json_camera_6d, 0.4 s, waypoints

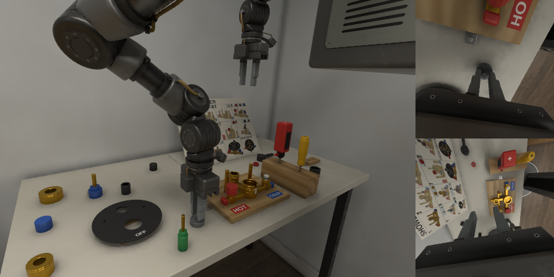R 137 -194 762, -4 96 29, 64 25 -73, 37. L -25 192 580, -4 96 29, 57 26 -78, 18. Base. Camera 386, 4 -96 -29
{"right": {"position": [0.137, -0.194, 0.762], "rotation": [0.765, -0.155, 0.625, 0.643, 0.246, -0.725], "gripper": 0.037}, "left": {"position": [-0.025, 0.192, 0.580], "rotation": [0.821, -0.131, 0.556, 0.569, 0.258, -0.781], "gripper": 0.018}, "base": [0.000, 0.000, 0.000]}

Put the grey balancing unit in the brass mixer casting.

{"right": {"position": [0.137, -0.194, 0.762], "rotation": [0.765, -0.155, 0.625, 0.643, 0.247, -0.725], "gripper": 0.037}, "left": {"position": [-0.024, 0.180, 0.577], "rotation": [0.821, -0.132, 0.556, 0.570, 0.258, -0.780], "gripper": 0.010}, "base": [0.000, 0.000, 0.000]}
